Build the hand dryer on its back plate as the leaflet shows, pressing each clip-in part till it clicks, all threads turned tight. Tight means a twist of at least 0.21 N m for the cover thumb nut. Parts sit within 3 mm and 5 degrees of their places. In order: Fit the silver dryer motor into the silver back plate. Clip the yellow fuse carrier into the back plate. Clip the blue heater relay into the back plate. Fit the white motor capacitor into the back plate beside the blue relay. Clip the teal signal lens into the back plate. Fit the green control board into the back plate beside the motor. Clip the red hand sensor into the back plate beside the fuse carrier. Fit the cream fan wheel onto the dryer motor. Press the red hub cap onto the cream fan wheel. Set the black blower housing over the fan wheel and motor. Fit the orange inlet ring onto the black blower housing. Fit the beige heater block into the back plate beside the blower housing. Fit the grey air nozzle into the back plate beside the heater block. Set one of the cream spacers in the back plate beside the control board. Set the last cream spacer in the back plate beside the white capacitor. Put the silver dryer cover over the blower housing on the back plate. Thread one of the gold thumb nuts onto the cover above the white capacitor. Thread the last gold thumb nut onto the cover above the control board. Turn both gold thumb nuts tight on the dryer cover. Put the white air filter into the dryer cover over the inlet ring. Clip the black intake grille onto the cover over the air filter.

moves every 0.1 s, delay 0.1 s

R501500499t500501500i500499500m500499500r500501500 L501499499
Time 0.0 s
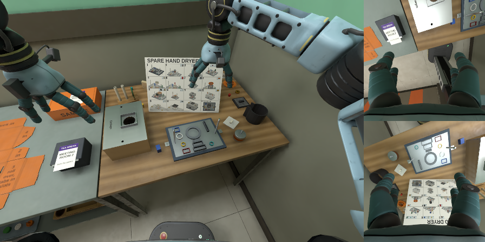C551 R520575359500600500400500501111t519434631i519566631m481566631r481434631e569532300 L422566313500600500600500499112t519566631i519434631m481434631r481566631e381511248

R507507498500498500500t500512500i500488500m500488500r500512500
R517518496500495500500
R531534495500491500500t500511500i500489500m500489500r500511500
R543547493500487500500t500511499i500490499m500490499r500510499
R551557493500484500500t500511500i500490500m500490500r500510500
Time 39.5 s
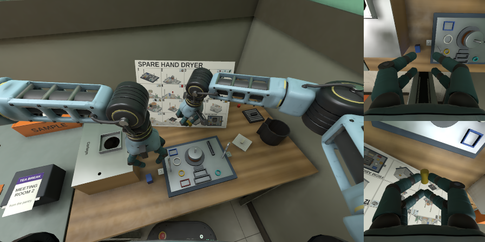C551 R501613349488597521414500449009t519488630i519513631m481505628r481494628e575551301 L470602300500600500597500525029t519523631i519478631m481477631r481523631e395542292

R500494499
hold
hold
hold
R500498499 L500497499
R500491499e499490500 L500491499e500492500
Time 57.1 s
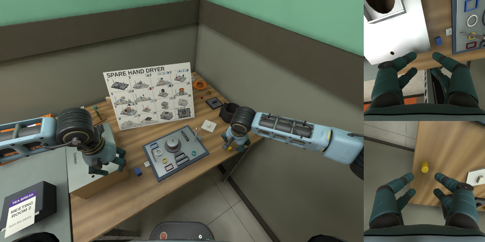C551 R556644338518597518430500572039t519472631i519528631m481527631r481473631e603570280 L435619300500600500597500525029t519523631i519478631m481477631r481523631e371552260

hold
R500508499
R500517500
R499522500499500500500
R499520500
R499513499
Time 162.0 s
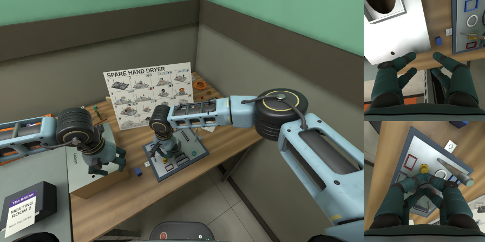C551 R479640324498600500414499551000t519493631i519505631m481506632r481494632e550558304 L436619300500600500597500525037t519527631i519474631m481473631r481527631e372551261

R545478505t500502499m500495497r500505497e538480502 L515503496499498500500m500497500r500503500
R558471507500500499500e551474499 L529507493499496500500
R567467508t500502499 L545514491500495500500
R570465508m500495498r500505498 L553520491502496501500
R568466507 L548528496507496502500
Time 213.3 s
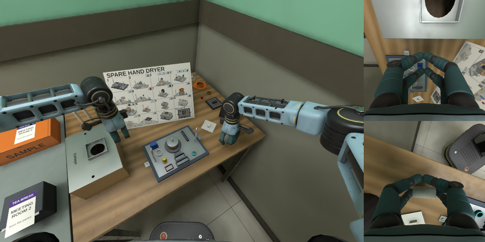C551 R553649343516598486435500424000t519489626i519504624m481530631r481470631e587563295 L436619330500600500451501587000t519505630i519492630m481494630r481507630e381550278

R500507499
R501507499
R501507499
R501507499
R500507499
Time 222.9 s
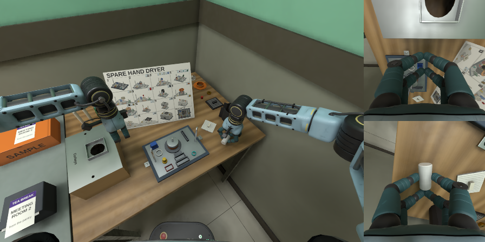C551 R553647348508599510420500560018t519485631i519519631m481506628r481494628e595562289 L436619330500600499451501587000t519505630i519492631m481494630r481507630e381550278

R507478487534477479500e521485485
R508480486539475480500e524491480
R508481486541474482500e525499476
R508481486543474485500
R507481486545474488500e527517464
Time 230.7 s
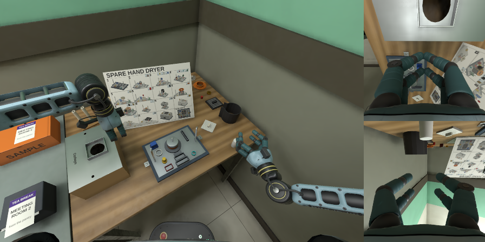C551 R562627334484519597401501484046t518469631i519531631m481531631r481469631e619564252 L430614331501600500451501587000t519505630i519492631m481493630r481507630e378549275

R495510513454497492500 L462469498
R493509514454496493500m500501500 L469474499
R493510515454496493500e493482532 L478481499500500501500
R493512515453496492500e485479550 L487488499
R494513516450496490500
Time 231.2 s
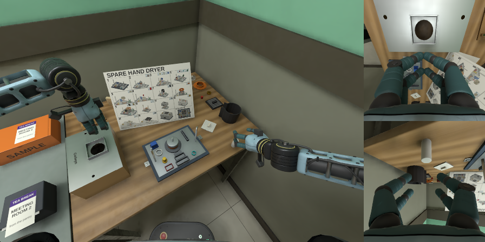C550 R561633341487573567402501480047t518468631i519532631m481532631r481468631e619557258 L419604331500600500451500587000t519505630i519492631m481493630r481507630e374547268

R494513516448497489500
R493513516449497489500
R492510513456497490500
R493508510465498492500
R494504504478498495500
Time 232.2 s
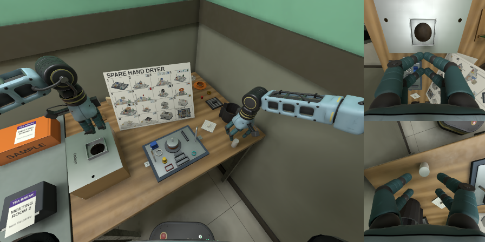C551 R559639346500600500403500475047t518468631i519532631m481532631r481468631e598552288 L418604330500600500451500587000t519505630i519492631m481494630r481507630e374547267

hold
hold
L499499499
hold
hold
hold
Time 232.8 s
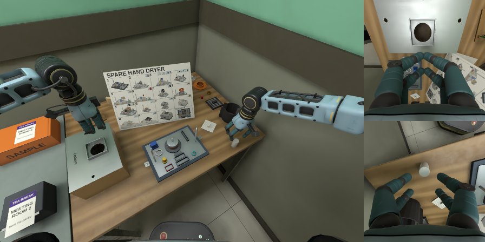C551 R559639346500600500403500475047t518468631i519532631m481532631r481468631e598552288 L418604330500600500451500587000t519505630i519492631m481493631r481506631e374547267

R500508499
R500517499
R500522499500501500500
R500520499
R500513499
R500507499
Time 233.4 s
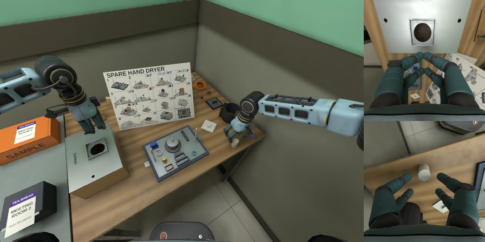C551 R559646346500600500403500475047t518468631i519532631m481532631r481468631e597555289 L418604330500600500451500587000t519505630i519492631m481493631r481506631e374547267

hold
hold
hold
Rt500506500i500494500m500494500r500506500
Rt500512500i500488500m500488500r500512500
Rt500512500i500488500m500488500r500512500
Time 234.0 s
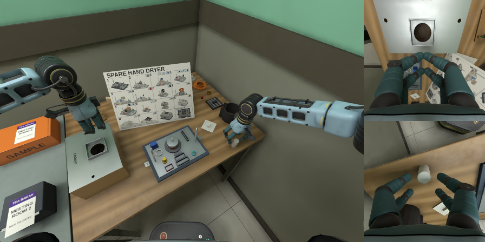C551 R559647346500600500403500475042t518471631i519530631m481530631r481470631e597556289 L418604330500600500451500587000t519505630i519492631m481493631r481506631e374547267

Rt500513500i500487500m500488500r500512500 Lr500497498
Rt500512500i500487500m500488500r500512500
R501499499t500502499i500496499m500497499r500502499
Rt500505497i500489495m500493497r500507497
Rt500510495i500482491m500488494r500512494
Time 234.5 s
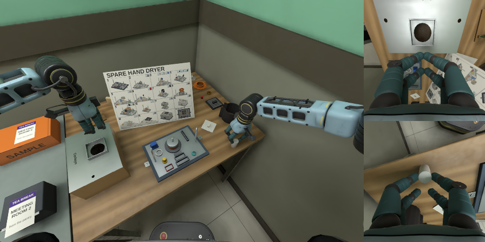C551 R559647346500600500403500475021t518482632i519520632m481515631r481485631e597556289 L418604330500600500451500587000t519505630i519492631m481494631r481507630e374547267

Rt500513494i500480491m500486493r500514493
Rt500515495i500479492m500487495r500512495
Rm500492497
Rt500514495m500493497
Ri500479491
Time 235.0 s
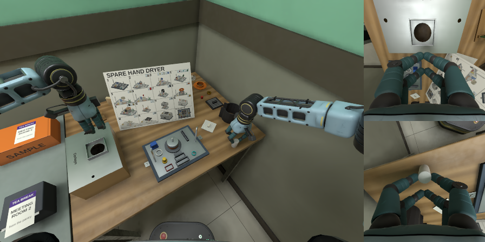C551 R559647346500600500403500475019t518484631i519519631m481506627r481494627e597556289 L418604330500600500451500587000t519505630i519492631m481494631r481507630e374547267

hold
hold
R493488498
R483476497
R466465495e492482507
R452461492
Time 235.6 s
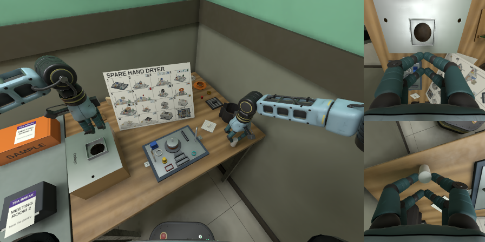C551 R555641346500600500403500476019t518484631i519519631m481506627r481494627e596553290 L418604330500600500451500587000t519505630i519492631m481494631r481507630e374547267

R441459491 L500500499
R437459490 Lm500503498
R435458490e468483519
R434460490e464483519
R432465490e459485519
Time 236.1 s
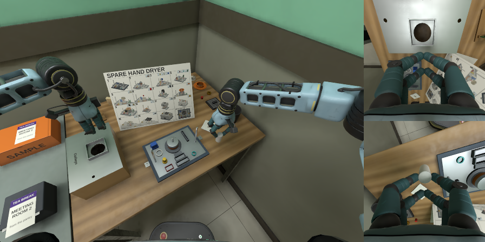C551 R530625343500600500403500476019t518484631i519519631m481506627r481494627e587546296 L418604330500600500451500587000t519505630i519492631m481494630r481507630e374547267

R429474489e453490519
R427489488e446498519
R425501489500499500500
R426514489
R427521489
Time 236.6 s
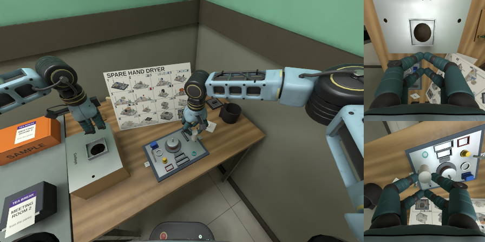C551 R501621339501600500403501475019t518484631i519519631m481506627r481494627e566545303 L418604330500600500451500587000t519505630i519492631m481494630r481507630e374547267

R428526489
R430529489e431524498
R435533490
R444536491
R459535493
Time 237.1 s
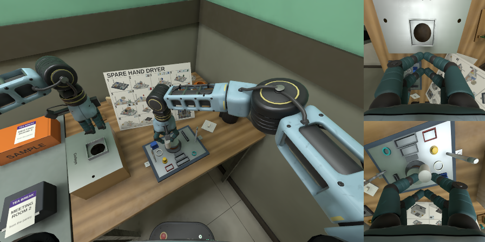C551 R474633335501600499403501475018t518484631i519518631m481506627r481494627e539555303 L418604330500600500451500587000t519505630i519492631m481494630r481507630e375547267

R473530495
R487521497
hold
hold
hold
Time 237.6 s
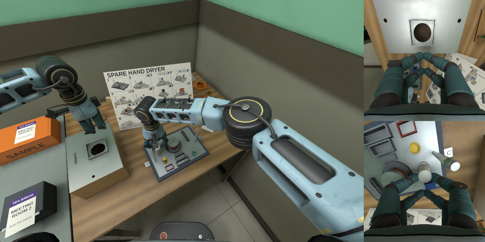C551 R467641334501600500403501475018t518484631i519518631m481506627r481494627e531561299 L418604330500600500451500587000t519505630i519492631m481494630r481507630e375547267

hold
R501499499
R502500500499500501500
R503501501498500502500
R504502502498500503500
R503502501
R502503500
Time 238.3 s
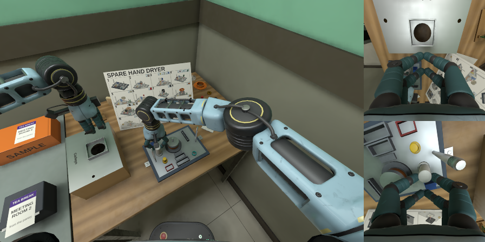C551 R467641335498600498403498475018t518484631i519518631m481506627r481494627e532562300 L418604330500600500451500587000t519505630i519492631m481494630r481507630e375547267

R501505499
R501505499
hold
R501499499
hold
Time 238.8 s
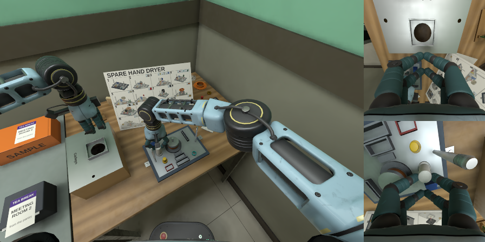C551 R467643336498600498403497475018t518484631i519518631m481506627r481494627e531563300 L418604330500600500451500587000t519505630i519492631m481494630r481507630e375547268

hold
hold
Rt500512496i500478491
hold
hold
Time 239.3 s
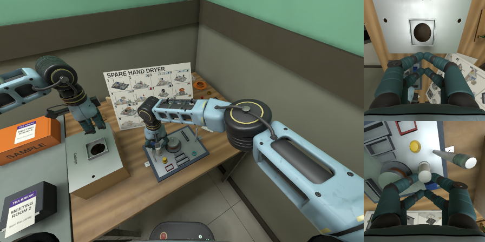C551 R467642335498600498403497475018t518484631i519518631m481506627r481494627e532563300 L418604330500600500451500587000t519505630i519492631m481494630r481507630e375547267

R501501499
hold
R501503499
R501504498
hold
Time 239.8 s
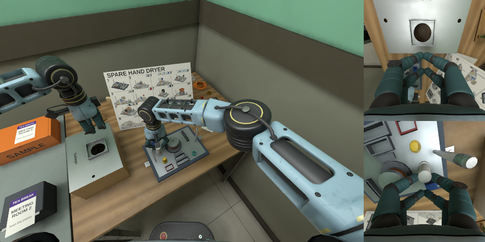C551 R467643336498600498403497475018t518484631i519518631m481506627r481494627e531563300 L418604330500600500451500587000t519505630i519492631m481494630r481507630e375547268

R501504498
hold
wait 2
R501500499
R501496499 Lm500503499
R501492499
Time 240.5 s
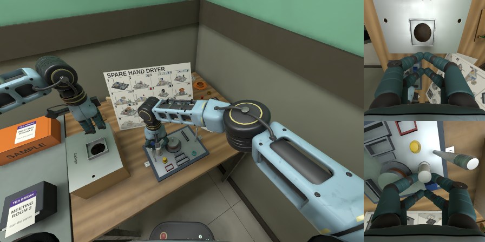C551 R467642336498600498403497475018t518484631i519518631m481506627r481494627e531563300 L418604330500600500451500587000t519505630i519492631m481494630r481507630e375547268

R501489499
R501490498
hold
hold
hold
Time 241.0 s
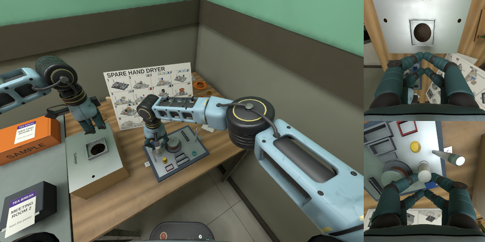C551 R467640335498600498403497475018t518483631i519518631m481506627r481494627e533561300 L418604330500600500451500587000t519505630i519492631m481493630r481507630e375547267

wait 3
R502499499
hold
hold
R502502498499500498500
R501505498499500497500 Lm500504499
R501506498
R500505499
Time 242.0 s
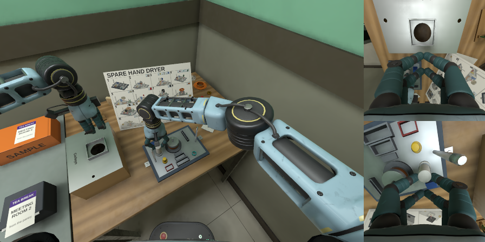C551 R468641335500600497403499475018t518483631i519518631m481506627r481494627e531562299 L418604330500600500451500587000t519505630i519492631m481494630r481507630e375547267

R501504499
R501504499
hold
R502503499
R502502499
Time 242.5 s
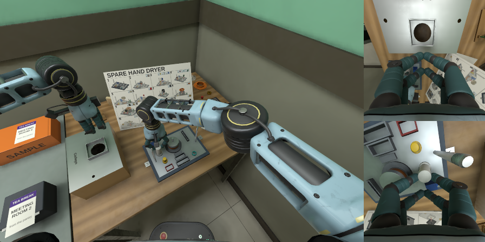C551 R467642335500600497403500475018t518483631i519518631m481506627r481494627e530563299 L418604330500600500451500587000t519505630i519492631m481494631r481507630e375547268

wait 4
R501500499500500500500t500507498i500489497m500497499r500504499
R501498499t500499500i500499500m500501500r500501500
Rt500498500i500502500m500502500r500498500
Rt500496500i500504500m500504500r500496500
Rt500494499i500506499m500510501r500490501
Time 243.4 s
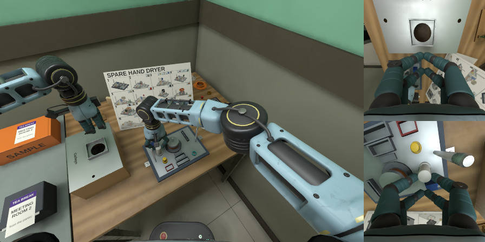C551 R467642335500600497403500475022t518481631i519520631m481508627r481492627e530563299 L418604330500600500451500587000t519505630i519492631m481494631r481507630e375547267

Rt500494500i500506500m500512503r500488503 Lm500503498
Rt500497500i500502500m500511503r500489503
Rm500508502r500492502
Rm500505501r500495501
Ri500499500r500497501 Lm500503499
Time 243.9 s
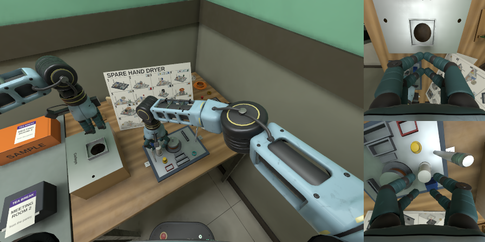C551 R467642335500600497403500475032t518476631i519524631m481521630r481479630e530563299 L418604330500600500451500587000t519505630i519492631m481494630r481507630e375547267

R502499497m500502501
R502499496
R502499496r500499500
hold
hold
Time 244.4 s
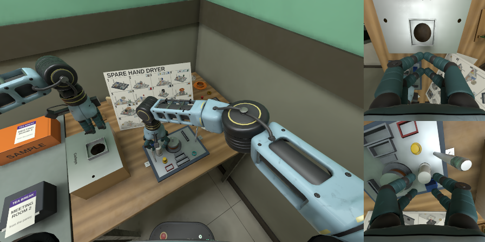C551 R468642335500600497403500475031t518476631i519524631m481523631r481477631e531563299 L418604330500600500451500587000t519505630i519492631m481493630r481507630e375547267

hold
Rt500512500i500488500m500488500r500512500
hold
Rt500512500i500489500m500489500r500512500
Rt500501498i500495497m500498498r500501498
Rt500505496i500486493m500493495r500505496 Lr500496499
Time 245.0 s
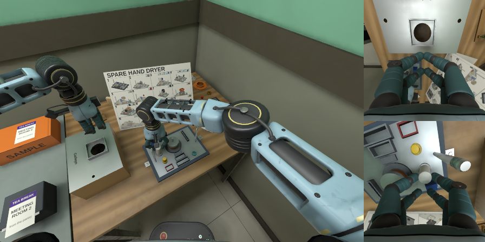C551 R468642335500600497403500475020t518483632i519520633m481512631r481488631e531563299 L418604330500600500451500587000t519505630i519492631m481493630r481507630e375547267

Rt500509494i500479489m500487492r500511493
Rt500511495i500481491
Rt501514496i500481493m500490496r500510496
R502499498m500493497
hold
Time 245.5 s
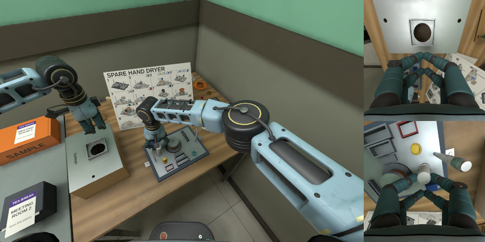C551 R468642334500600497403500475019t519483631i519518631m481505627r481493627e531563299 L418604330500600500451500587000t519505630i519492631m481493630r481506630e375547267

hold
Ri500479492
Rt500509497i500484494m500495498r500505498
Rt500503499i500494498m500498499r500502499
Rt500499500i500501500m500501500r500499500
Rt500497500i500503500m500503500r500497500
Rt500495500i500505500m500505500r500495500
Rt500494500i500505500m500511502r500490502
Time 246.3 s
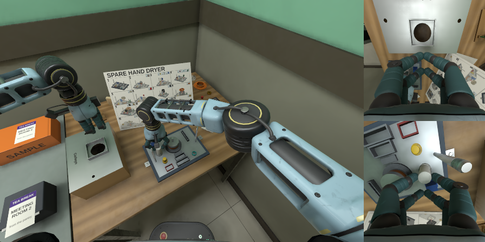C551 R468642334500600497403500475024t519481631i519521631m481507627r481491627e531563299 L418604330500600500451500587000t519505630i519492631m481493630r481506630e375547267

Rt500497500i500502500m500512503r500489503
Rm500511503r500490503
Rm500508502
R501499498r500496501
Rm500503501
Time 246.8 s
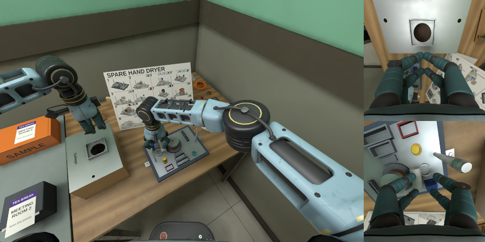C551 R468642334500600497403500475031t519476631i519524631m481521630r481479631e531563299 L418604330500600500451500587000t519505630i519492631m481493630r481506630e375547267

R501499497
hold
hold
hold
Rt500506500i500493499m500494500r500505500
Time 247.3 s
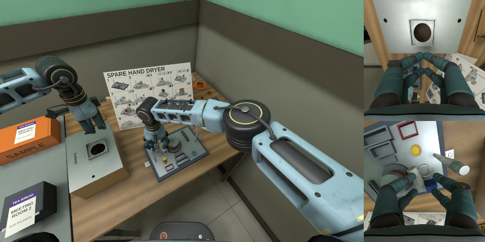C551 R468642334500600497403500475031t519477631i519524631m481523631r481478631e531563299 L418604330500600500451500587000t519505630i519492631m481493630r481506630e375547267

Rt500512500i500487499m500488500r500511500
Rt500512500i500488500m500488500r500511500
Rt500502499i500496499m500496499r500504499
Rt500506497i500489496m500490496r500510496
Rt500502499i500497499m500497499r500502499
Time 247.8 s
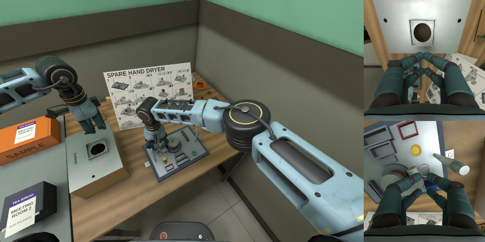C551 R468642334500600497403500475008t519487630i519512630m481512630r481488630e531563299 L418604330500600500451500587000t519505630i519492631m481493630r481506630e375547267

Rt500507498i500491497m500491497r500508497
Rt500509497i500488495m500487495r500512495
Rt500510496i500486493m500486493r500514493
Rt500497503i500505503m500505503r500496503
Rt500497501i500502501m500501501r500498501
Rt500495502i500506503m500505503r500494503
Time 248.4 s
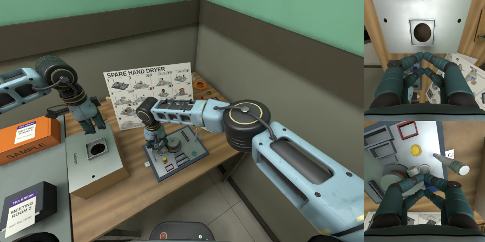C551 R468642334500600497403500475000t519492630i519507629m481507629r481492629e531563299 L418604330500600500451500587000t519505630i519492631m481493630r481506630e375547267

Rt500498501i500503502r500498502
hold
Rm500501500
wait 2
R502487499500505500500t499489500i500512500m500512500r500488500
R502474499501512500500t499477500i500524500m500524500r500476500
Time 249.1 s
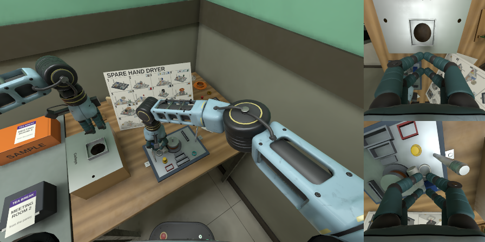C551 R468642334500600497403500475005t519489631i519511631m481510631r481489631e531563299 L418604330500600500451500587000t519505630i519492631m481493630r481506630e375547267

R502460499501524500500t500476500i500525500m500525500r500475500e508476507
R502454499502534500500e509472507
R501454498502540500500i500509499r500491499e508471505
R501458498502541500500e506475504
R501466498501535500500e503482502
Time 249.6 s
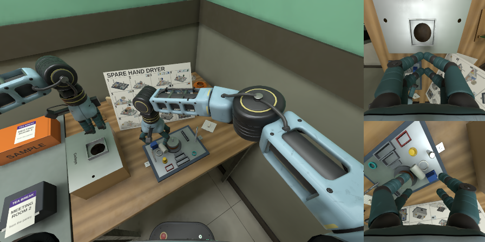C551 R468627334500600499401500512056t519464631i519536631m481536631r481464631e536552302 L418604330500600500451500587000t519505630i519492631m481493630r481506630e375547267

R501475499501527500500e502485500
R501485499500516500500e498492500
Re499495499
hold
R502499499500501500500
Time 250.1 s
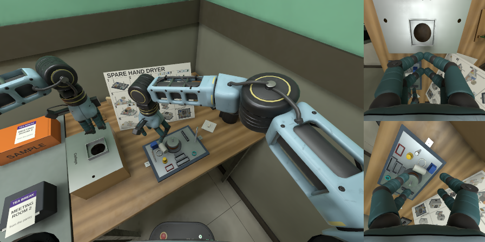C551 R468619334500600500409500541057t519463631i519537631m481536631r481463631e536548302 L418604330500600500451500587000t519505630i519492631m481493630r481506630e375547267

hold
Lr500497498
R501499498
hold
R501501499497502501500
R503506499491507504500 Lr500497499
R505512500483513509500
